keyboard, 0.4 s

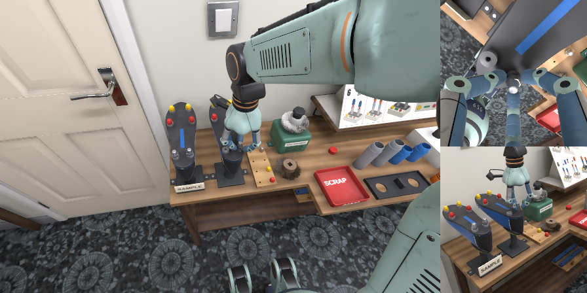R 58 445 356, 1 100 1, 92 -1 40, 22, tips 0 -19 146, 16 9 146, -17 10 147. Base. Head -9 52. Camera 647, 0 79 62, 100 0 0

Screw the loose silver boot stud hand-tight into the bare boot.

> q49
